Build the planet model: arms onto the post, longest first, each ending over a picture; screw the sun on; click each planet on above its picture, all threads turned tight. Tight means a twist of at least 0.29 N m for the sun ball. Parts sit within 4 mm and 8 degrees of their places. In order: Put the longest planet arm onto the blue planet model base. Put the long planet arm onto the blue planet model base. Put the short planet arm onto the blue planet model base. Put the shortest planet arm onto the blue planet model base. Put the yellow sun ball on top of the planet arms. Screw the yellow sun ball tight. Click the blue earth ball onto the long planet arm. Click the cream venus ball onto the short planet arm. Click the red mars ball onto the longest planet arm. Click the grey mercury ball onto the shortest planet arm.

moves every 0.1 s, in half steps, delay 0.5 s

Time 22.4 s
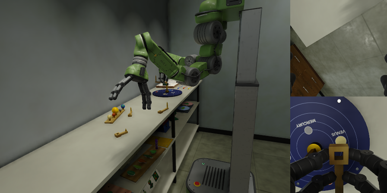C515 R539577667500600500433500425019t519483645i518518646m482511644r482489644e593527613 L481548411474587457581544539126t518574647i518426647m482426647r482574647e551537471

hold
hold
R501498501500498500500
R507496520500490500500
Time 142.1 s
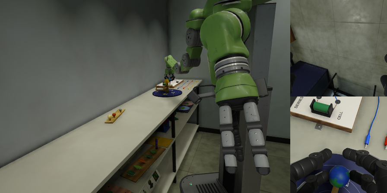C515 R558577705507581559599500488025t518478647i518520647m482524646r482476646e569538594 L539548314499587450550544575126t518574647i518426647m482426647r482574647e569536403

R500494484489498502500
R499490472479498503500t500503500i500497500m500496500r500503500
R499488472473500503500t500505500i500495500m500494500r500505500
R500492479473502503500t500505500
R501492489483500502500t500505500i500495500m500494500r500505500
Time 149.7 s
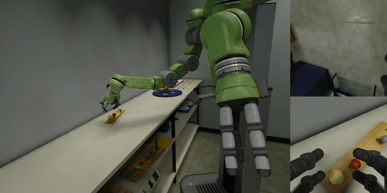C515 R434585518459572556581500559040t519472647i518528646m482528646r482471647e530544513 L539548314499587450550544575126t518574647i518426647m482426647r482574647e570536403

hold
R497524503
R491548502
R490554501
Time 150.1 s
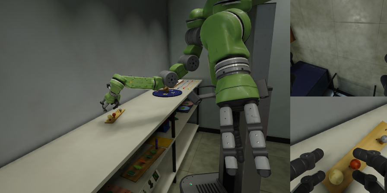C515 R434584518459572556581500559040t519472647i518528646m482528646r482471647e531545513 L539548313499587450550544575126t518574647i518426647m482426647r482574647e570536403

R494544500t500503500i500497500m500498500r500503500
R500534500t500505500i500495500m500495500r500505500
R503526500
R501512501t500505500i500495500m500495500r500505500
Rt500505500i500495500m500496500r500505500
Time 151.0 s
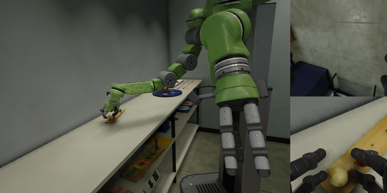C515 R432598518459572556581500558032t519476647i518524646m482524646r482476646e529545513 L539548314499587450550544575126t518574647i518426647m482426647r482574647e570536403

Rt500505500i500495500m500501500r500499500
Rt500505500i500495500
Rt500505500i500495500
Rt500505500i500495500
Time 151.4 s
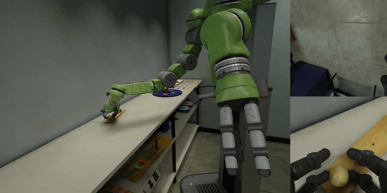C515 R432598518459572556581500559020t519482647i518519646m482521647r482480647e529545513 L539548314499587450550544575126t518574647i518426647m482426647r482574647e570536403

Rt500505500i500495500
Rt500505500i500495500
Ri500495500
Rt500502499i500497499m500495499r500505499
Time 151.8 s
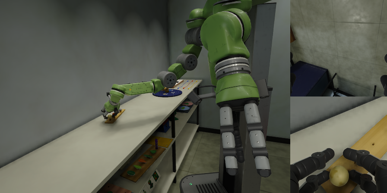C515 R432598518459572556581500559008t519489647i518513647m482522647r482479647e529545513 L539548314499587450550544575126t518574647i518426647m482426647r482574647e570536403

Rt499506497i500491496m500489497r500511497
Rt499502500i500496500m500498500r500502500
Rt500504498i500494497m500495498r500505498
Rr500505498
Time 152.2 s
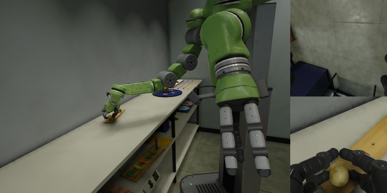C515 R432598518459572556581500559000t519494647i518508647m482522647r482479647e529545513 L539548314499587450550544575126t518574647i518426647m482426647r482574647e570536403

R504496502i500494497m500495498
R504484504
R505470509
R512450519499504499500t500503499
R523438535496508498500i500495498
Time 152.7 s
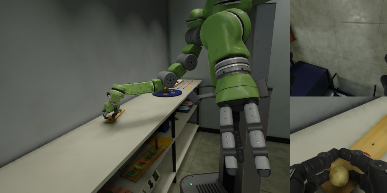C515 R432598518459572556581500559000t518494647i518507647m482520647r482480647e529545513 L539548314499587450550544575126t518574647i518426647m482426647r482574647e570536403

R533434556496512498500
R544440576496516498500
R551456588495520497500
R555470595495522497500
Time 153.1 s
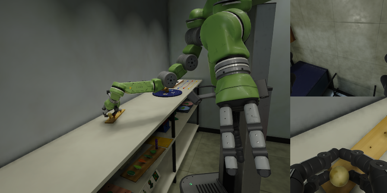C515 R433592520460572556581500558000t519495646i518507647m482520646r482480646e530546514 L539548313499587450550544575126t518574647i518426647m482426647r482574647e570536403

R559484600495522497500
R559490603495524497500
R560492604497524497500
R560492604497524497500
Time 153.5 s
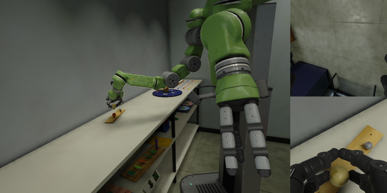C515 R441581533466575557587502550000t519494647i518507647m482520646r482481646e535547520 L539548314499587450550544575126t518574647i518426647m482426647r482574647e570536403

R562494603497524497500t500502499
R562494603497524497500i500496498
R561494601499524499500
R559492603500524497500t500503498
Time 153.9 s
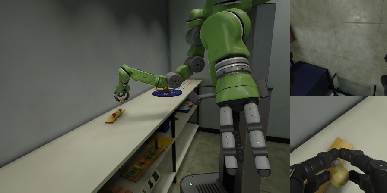C515 R453578553476578558593502536000t519494647i518507647m482520646r482481646e542550528 L539548314499587450550544575126t518574647i518426647m482426647r482574647e569536403

R561494601500524497500
R561494601500524497500
R559494600501524499500t500502499
R559492600501524499500
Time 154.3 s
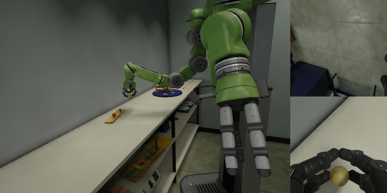C515 R466577574486579559598502520000t519494647i518507647m482520646r482481646e547552535 L539548314499587450550544575126t518574647i518426647m482426647r482574647e569536403

R562492597503522497500
R565492597503522497500
R568494595504522499500
R570492593504524499500
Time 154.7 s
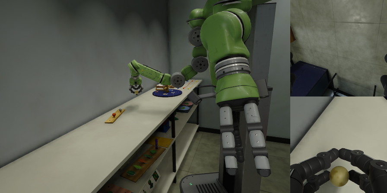C515 R477576592496580560600500506000t519494646i518507646m482520646r482481646e550552540 L539548314499587450550544575126t518574647i518426647m482426647r482574647e569536403

R573494588506524498500
R576492585506522498500
R581494583507522499500
R584492580507522499500
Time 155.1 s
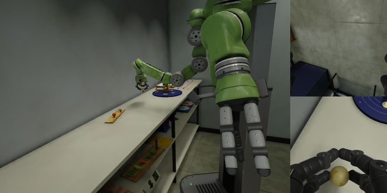C515 R490574612507579561599499490000t519494646i518507646m482520646r482481646e552552545 L539548314499587450550544575126t518574647i518426647m482426647r482574647e569536403

R585494577507522499500
R582494574507520499500
R573494567507518499500
R559494555507514499500
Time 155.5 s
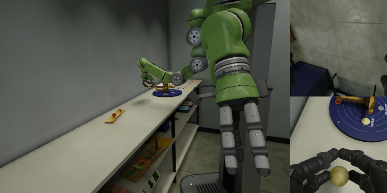C515 R507573632519577562596499472000t519494646i518507646m482520646r482481646e555552552 L539548314499587450550544575126t518574647i518426647m482426647r482574647e569536403

R536496532504508499500
hold
hold
hold
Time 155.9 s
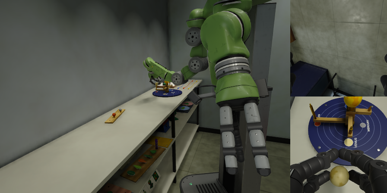C515 R523572645527574561592500460000t519494646i518507646m482520646r482481646e557552556 L539548314499587450550544575126t518574647i518426647m482426647r482574647e569536403

hold
hold
R501500499
hold
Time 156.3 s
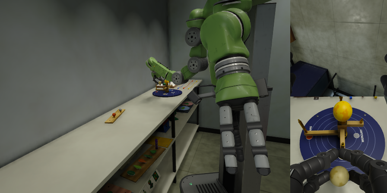C515 R529571651531572562589500455000t519494646i518507646m482520646r482481646e558552559 L539548314499587450550544575126t518574647i518426647m482426647r482574647e569536403

hold
Rt500502499
hold
Ri500497499
R510500515
R526502538
R542504559501502499500
R548504569i500497498
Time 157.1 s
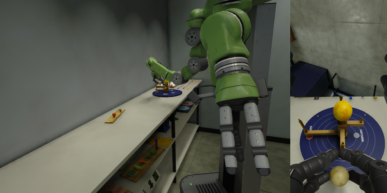C515 R529571651531572562589500455000t519494646i518507646m482520646r482481646e558552559 L539548314499587450550544575126t518574647i518426647m482426647r482574647e569536403

R543506563
R530510543
R516512521
R507506507
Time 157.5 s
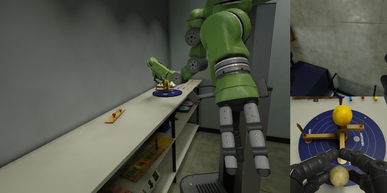C515 R533572657532572562589500455000t519494646i518507646m482520646r482481646e559552562 L539548314499587450550544575126t518574647i518426647m482426647r482574647e569536403

hold
hold
hold
R503502500
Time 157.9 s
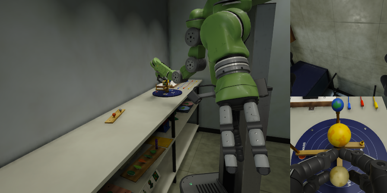C515 R539574667532572562589500454000t519494646i518507646m482520646r482481646e560551566 L539548314499587450550544575126t518574647i518426647m482426647r482574647e569536403

R503504500
R503508500
R501508499i500496499
R501508499
R501506499
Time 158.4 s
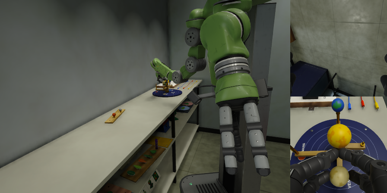C515 R539574667532572562589500454000t519494646i518507646m482520646r482481646e560551566 L539548314499587450550544575126t518574647i518426647m482426647r482574647e569536403

hold
hold
hold
hold
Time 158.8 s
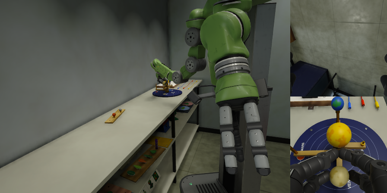C515 R539576667532572562589500454000t519494646i518507646m482520646r482481646e560552566 L539548314499587450550544575126t518574647i518426647m482426647r482574647e569536403

Rt500497499i500502499m500497499r500503499
Rt500487501i500512501m500501500r500498500
Rt500481500i500519500m500504500r500495500
Ri500517501r500495500
Rt500491500m500503500
hold
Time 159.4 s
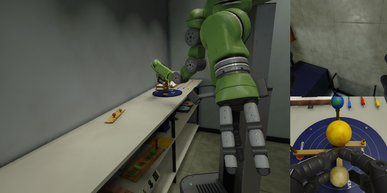C515 R539577667532572562589500454000t519494646i518507646m482520646r482481646e560552566 L539548314499587450550544575126t518574647i518426647m482426647r482574647e569536403

Ri500501500
Rt500501500
Rt500501500
Ri500499500
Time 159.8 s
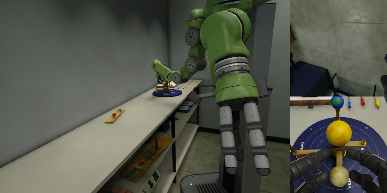C515 R539577667532572562589500454031t519476646i518523647m482524646r482476646e560552566 L539548314499587450550544575126t518574647i518426647m482426647r482574647e569536403

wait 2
R499498490485500508500
R494496481471500515500t500502500i500497500m500498500r500503500
R493492480465500518500t500504500i500495500m500495500r500505500
R494492484466500516500t500504500i500495500
R498494491478500511500t500504500i500495500m500495500r500505500
Rt500504500i500495500m500495500r500505500
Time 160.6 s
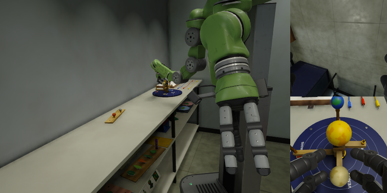C515 R539577667532572561589500454033t519475646i518525647m482525646r482475647e560551567 L539548314499587450550544575126t518574647i518426647m482426647r482574647e569536403

R501500499t500504500i500495500m500495500r500505500
Rt500504500i500495500m500495500r500505500
Rt500504500i500495500m500495500r500505500
Rt500504500i500495500m500495500r500505500
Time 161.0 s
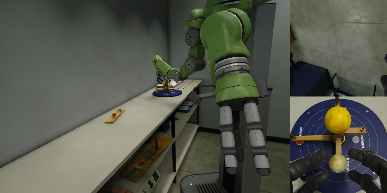C515 R538576663523586545589500455026t519478646i518521647m482521646r482479647e559547571 L539548314499587450550544575126t518574647i518426647m482426647r482574647e569536403

R503498500t500504500i500495500m500495500r500505500
Rt500504500i500495500m500495500r500505500
Rt500504500i500494500m500495500r500505500
R501500501t500504500i500494500m500495500r500505500
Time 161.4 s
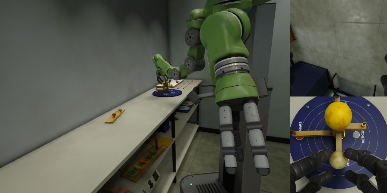C515 R537576662521588542589500455015t519484646i518515647m482515646r482485647e559546573 L539548314499587450550544575126t518574647i518426647m482426647r482574647e569536403

R503506503t500504500m500495500r500505500
R504512502t500504501
R504516502t500505500
R503522500t500503498i500494497m500494497r500507497
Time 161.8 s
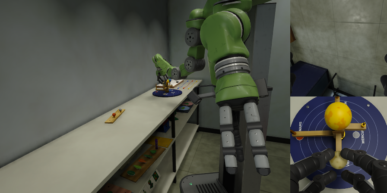C515 R537576662521588542589500455006t519488646i518510647m482510647r482490647e559546573 L539548314499587450550544575126t518574647i518426647m482426647r482574647e569536403

R503526500t500504498i500493497m500492497r500508497
R501524501t500506497i500490496m500490496r500510496
R500524500t500510496i500484493m500484493r500516492
R500524500t499512494i500481491m500481490r500519490
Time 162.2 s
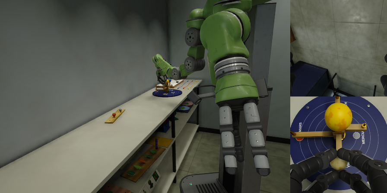C515 R538577663522588542589500454000t519492647i518505647m482507647r482493648e559546573 L539548314499587450550544575126t518574647i518426647m482426647r482574647e569536403

hold
hold
R500508500t499508496i500485493m500485492r500515492
R499492499t500497499i500499498m500499497r500502497
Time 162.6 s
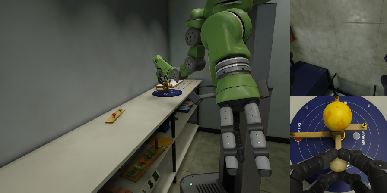C515 R538578663522588543589501454000t519493646i518506646m482506647r482494647e560547573 L540549313499587450550544575126t518574647i518426647m482426647r482574647e569536403

R492470494496496501500t500485500i500514500m500515499r500486499
R481450488499492501500t500481500i500520500m500520500r500481499
R462454469501486501500t500484501r500482501
R443472451503480500500
R424492439504472502500
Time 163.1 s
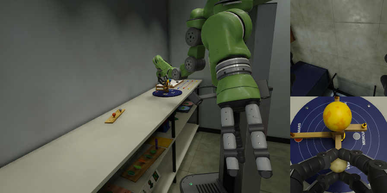C515 R538578663522588543589500454000t519494646i518505646m482505647r482494647e560546573 L540548313499587450550544575126t518574647i518426647m482426647r482574647e569536403

R413504432506468500500
R409512431504466502500
R409512431505466503500
R411512429505466503500
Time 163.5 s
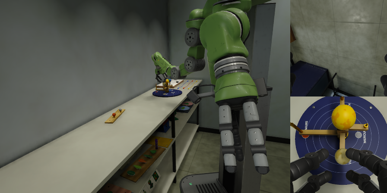C515 R532570659518588544592501461031t519476646i518523646m482523646r482477646e558545570 L539548314499587450550544575126t518574647i518426647m482426647r482574647e569536403

R411512429507466505500
R409512431505466506500
R409512431504466507500
R412510431502466506500
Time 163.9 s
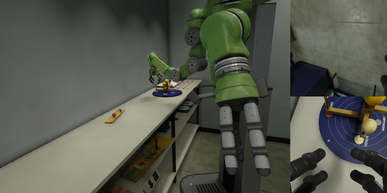C515 R513571646507586550598502483035t519474647i518525646m482525646r482475647e556548561 L539548314499587450550544575126t518574647i518426647m482426647r482574647e569536403

R414512430504464504500
R415512426504464507500
R420512422504464507500
R424510418502464506500
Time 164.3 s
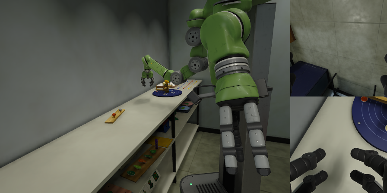C515 R496573633494584554600504504035t519474647i518525646m482525646r482475647e555551555 L539548314499587450550544575126t518574647i518426647m482426647r482574647e569536403

R427510415501464504500
R433512410501466504500
R439512407501466504500
R445512402500466503500
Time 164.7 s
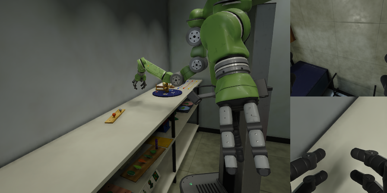C515 R475576616476582552595508531035t519474647i518525646m482525646r482475647e553553549 L539548314499587450550544575126t518574647i518426647m482426647r482574647e569536403

R451510399500466503500
R458510395501466501500
R464510393501466499500
R468510392501468499500
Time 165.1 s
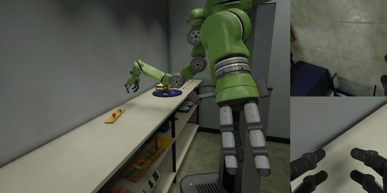C515 R461578601464580547586509551035t519474647i518525646m482525646r482475647e552554545 L539548314499587450550544575126t518574647i518426647m482426647r482574647e569536403

R470510391501468499500
R471512389502468496500
R473512391502470496500
R473512391504470496500
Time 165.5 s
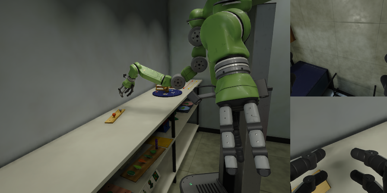C515 R449581577452579537569508572035t519474647i518525646m482525646r482475647e551555539 L539548314499587450550544575126t518574647i518426647m482426647r482574647e569536403

R472510394504470496500
R477510405504474496500
R483508424503480497500
R491504457501488499500
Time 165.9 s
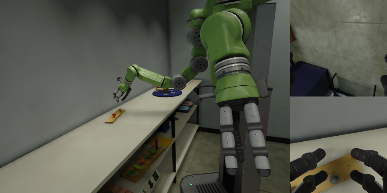C515 R442583553447580527552505586035t519474647i518525646m482525646r482475647e549555534 L539548314499587450550544575126t518574647i518426647m482426647r482574647e569536403

R498500486
hold
hold
hold
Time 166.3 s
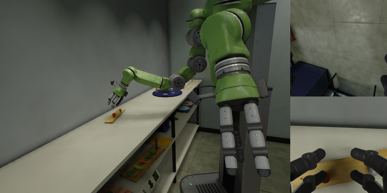C515 R437586532445581520535500594035t519474647i518525646m482525646r482475647e545554529 L539548313499587450550544575126t518574647i518426647m482426647r482574647e569536403

hold
R500498503
R501498504
hold
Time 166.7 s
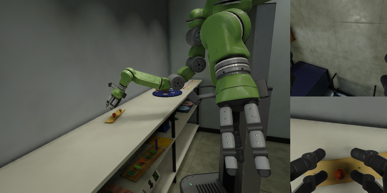C515 R436586528444581519531500595035t519474647i518525646m482525646r482475647e545553529 L539548314499587450550544575126t518574647i518426647m482426647r482574647e569536403

hold
hold
R501522501
R500544503
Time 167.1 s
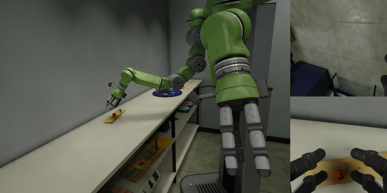C515 R435586528444581518531500595035t519474647i518525646m482525646r482475647e545553529 L539548313499587450550544575126t518574647i518426647m482426647r482574647e569536403

R500552503
R500544503t500503500i500498500m500497500r500503500
R503536503t500505500i500496500m500495500r500505500
R501524501r500505500
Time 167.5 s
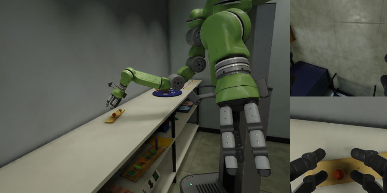C515 R435587529444581518531500595035t519474647i518525646m482525646r482475647e545554529 L539548314499587450550544575126t518574647i518426647m482426647r482574647e570536403

R501510501t500505500i500496500m500495500r500505500
Rt500505500i500496500m500495500r500505500
Rt500505500i500496500m500495500r500505500
Rt500505500i500496500m500495500r500505500
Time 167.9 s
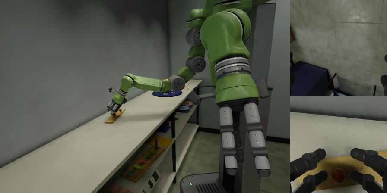C515 R435596529445581519531500595033t519476647i518525646m482524646r482476647e546555529 L539548314499587450550544575126t518574647i518426647m482426647r482574647e569536403

Rt500505500i500496500m500500499r500500499
Rt500505500i500496500m500500499r500500499
Rt500505500i500496500
R501500501t500505500i500496500
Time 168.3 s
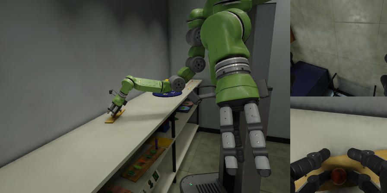C515 R435599529444581518531500595022t519482647i518520646m482519647r482481647e546556529 L539548314499587450550544575126t518574647i518426647m482426647r482574647e569536403

Rt500505500i500496500m500500501
Rt500505500i500496500m500501500
Rt500504500i500496500
Ri500496500
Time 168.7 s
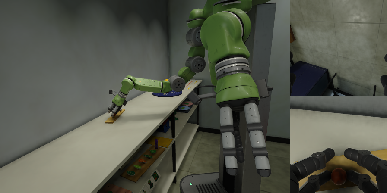C515 R435599529444581518531500595010t519489647i518515646m482519646r482481647e546556529 L539548314499587450550544575126t518574647i518426647m482426647r482574647e569536403

Ri500496500
Ri500495500
Ri500497500
Rt500505498i500494497m500494498r500505498
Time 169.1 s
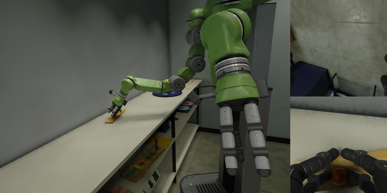C515 R435599529444581518531500595000t519495647i518510646m482520647r482481646e546556529 L539548314499587450550544575126t518574647i518426647m482426647r482574647e569536403

Rt500501499i500496499m500498500r500502500
Rr500501500
R503496503t500504498i500494498m500496499r500504499
R503486503i500494497
R501474501
